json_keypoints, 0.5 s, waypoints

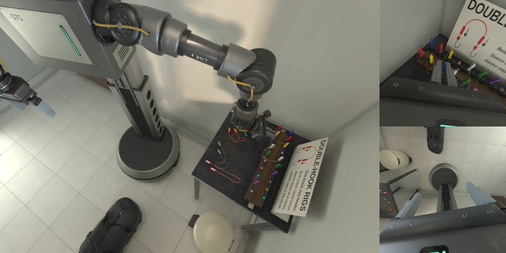R 313 -47 1188, 0 0 -100, 0 -100 0, 110. L 33 822 882, -11 84 -53, 99 13 0, 8. Base. Camera 524 557 1689, -47 -15 -87, -25 97 -3
{"right": {"points": [312.6, -47.1, 1308.5, 312.7, 17.9, 1188.5, 312.6, -112.1, 1188.5]}, "left": {"points": [45.6, 721.1, 945.5, 46.7, 823.8, 882.0, 18.8, 820.3, 882.0]}, "base": [0.0, 0.0, 0.000]}

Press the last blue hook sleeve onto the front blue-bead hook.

{"right": {"points": [313.3, -47.4, 1308.0, 313.4, 17.6, 1188.0, 313.3, -112.4, 1188.0]}, "left": {"points": [45.2, 742.1, 939.0, 47.7, 844.4, 874.9, 21.6, 841.6, 874.8]}, "base": [0.0, 0.0, -0.001]}
